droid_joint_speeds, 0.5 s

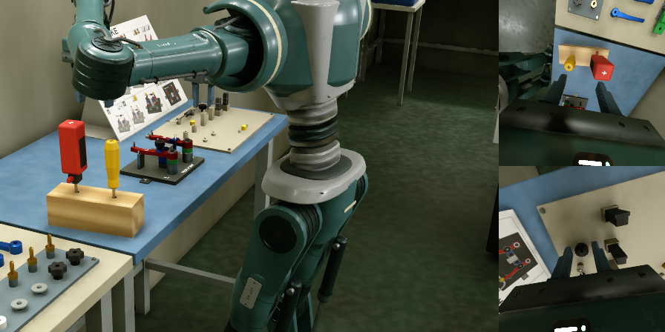R joints 75 46 -98 56 -87 69 -89, 547 -405 24, -1 2 -100, -99 -17 0, 36. L joints 104 83 -87 131 -78 102 -32, 312 330 274, 0 0 -100, 99 17 0, 56. Torso joints 486. Base. Camera -663 1384 734, 46 -80 -39, -86 -52 4

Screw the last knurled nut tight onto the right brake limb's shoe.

[0.00, -0.01, -0.01, 0.00, -0.01, 0.00, 0.01, 1.00, 0.00, 0.00, 0.00, 0.00, 0.00, 0.00, 0.00, 0.49, 0.000, 0.000, 0.000, 0.000]
